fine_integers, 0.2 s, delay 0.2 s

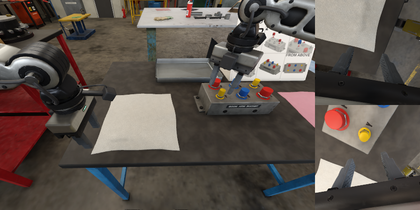R 455 -213 141, 0 0 -100, -73 -69 0, 55. L 309 188 77, 0 0 -100, -100 -4 0, 55. Base. Head 0 45. Camera 121 0 382, 71 0 -71, 0 -100 0
45512,-21306,14070,-28853,12420,-12,5467,30940,18801,7732,-22601,21795,-19,5535,0,0,0,-3,7836

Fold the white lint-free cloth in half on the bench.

39201,-14251,13142,-26835,16409,3,5467,29518,18584,6206,-22675,21742,-33,5535,16,-5,-5,-3,7836
